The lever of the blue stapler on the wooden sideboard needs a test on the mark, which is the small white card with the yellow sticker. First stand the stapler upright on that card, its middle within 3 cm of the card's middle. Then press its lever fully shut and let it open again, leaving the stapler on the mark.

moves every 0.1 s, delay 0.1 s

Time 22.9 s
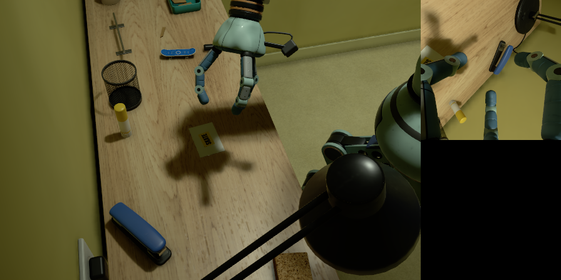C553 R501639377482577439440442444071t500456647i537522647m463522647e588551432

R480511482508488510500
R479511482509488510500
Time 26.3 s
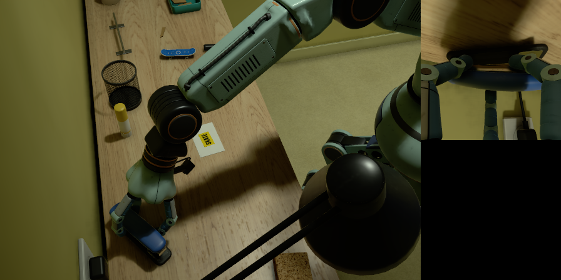C553 R460680338467588465527473407049t500468647i528516647m472516647e552592399

Rt500501499i494497499m502499499
Rt500506498i494498497m509495496
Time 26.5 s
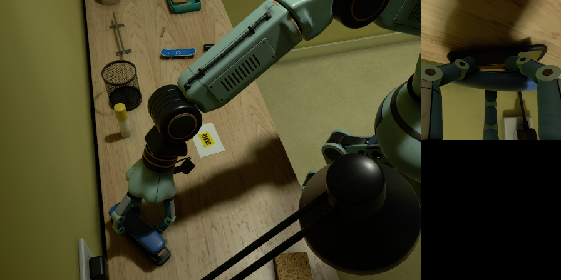C553 R460680337467588465527473407045t500469647i525513647m472516648e552592399

Rt500511496i489495495m517491493
Rt500514495i485492492m520489491
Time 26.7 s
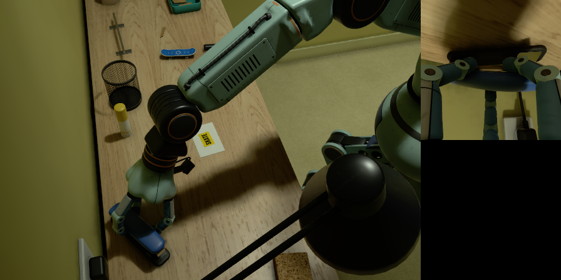C553 R460680338468588465527473407040t500473646i522512645m473515646e552592399

Ri486493494
Rt500511496i487495495m520488492
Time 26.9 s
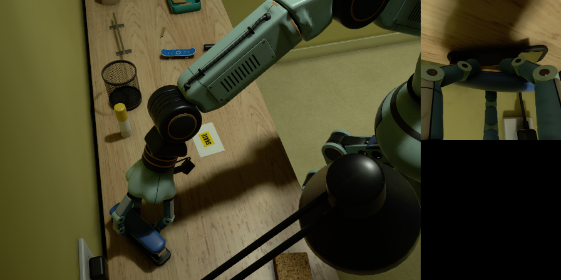C553 R460680337468588465526473407034t500476644i520507643m474516646e552592399

Rm519488492
hold
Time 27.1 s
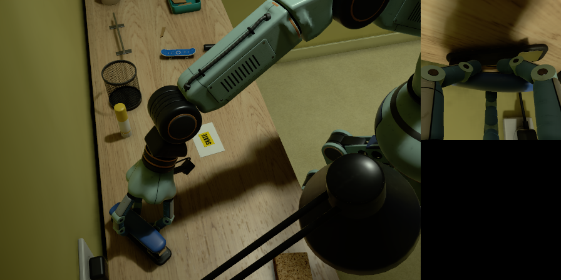C553 R460680337468588465526473407033t500477644i519506643m474516646e552592399

hold
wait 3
R500498500
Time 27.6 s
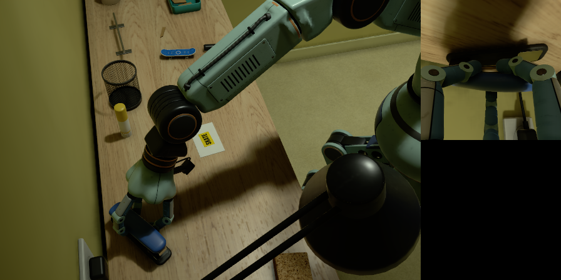C553 R460680337468588465526473407033t500477644i519506643m474516646e552592399

hold
hold
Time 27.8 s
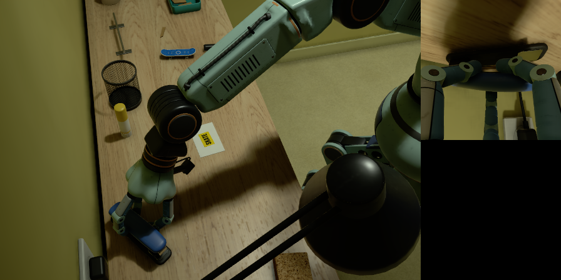C553 R460680337468588465526473407033t500478644i519505643m474516646e552592399

Ri488501496
R500498501
R501492502
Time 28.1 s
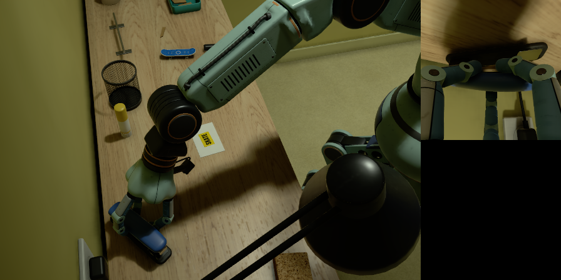C553 R460680337468588465527473407032t500478644i519505643m474516646e552592399

R503484504
R506474510
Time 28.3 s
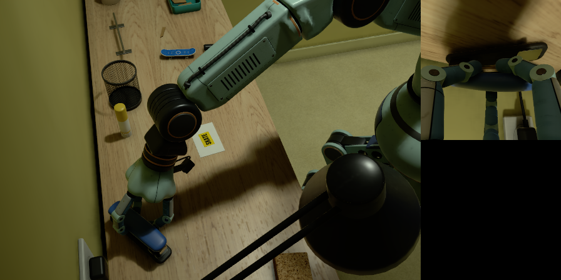C553 R460677338468588465526473407032t500478644i519505643m474516646e553590400

R509469517
R515473528500504500500
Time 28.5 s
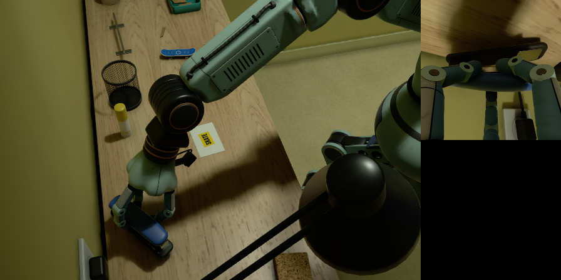C553 R461673340467588465527473407032t500478644i519505643m474516646e554587401

R520483536500508500500
R523492541500510500500
